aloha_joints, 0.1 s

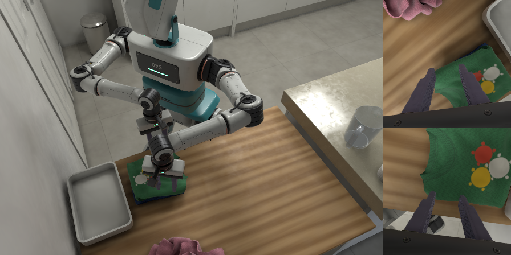R joints 94 -4 -86 93 -89 90 44, 351 119 931, 5 7 -100, 80 -60 0, 46. L joints 116 43 -113 85 -68 87 59, 510 261 974, -3 -4 -100, 36 -93 3, 46. Torso joints 318. Base. Camera 907 613 1952, -54 -33 -78, -50 87 -2
[2.021, 0.754, -1.968, 1.486, -1.193, 1.522, 1.025, 0.36, 1.648, -0.077, -1.496, 1.617, -1.548, 1.576, 0.772, 0.36, 0.318, 0.000, 0.000, 0.000]

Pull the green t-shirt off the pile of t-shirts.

[2.029, 0.769, -1.967, 1.498, -1.204, 1.533, 0.985, 0.36, 1.642, -0.084, -1.497, 1.610, -1.542, 1.579, 0.644, 0.36, 0.318, 0.000, 0.000, 0.000]
